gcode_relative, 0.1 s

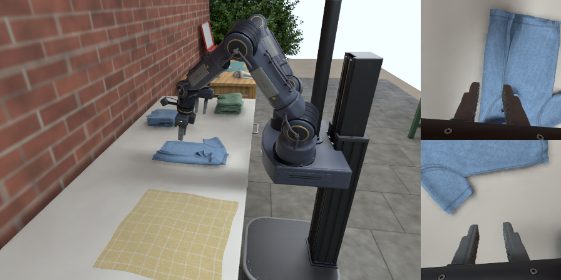R 495 -208 947, 11 13 -99, 99 -10 10, 32. L 517 82 949, 22 -15 -96, -4 -99 14, 30. Base. Camera 212 1088 1457, 16 -88 -46, -99 -17 -3

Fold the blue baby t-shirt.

T1 G91 G1 X-9.9 Y0.5 Z-2.1 A-0.2 B1.0 C-3.8 S32.0
T2 G91 G1 X10.8 Y-8.3 Z0.0 A-0.2 B-0.6 C0.0 S30.5
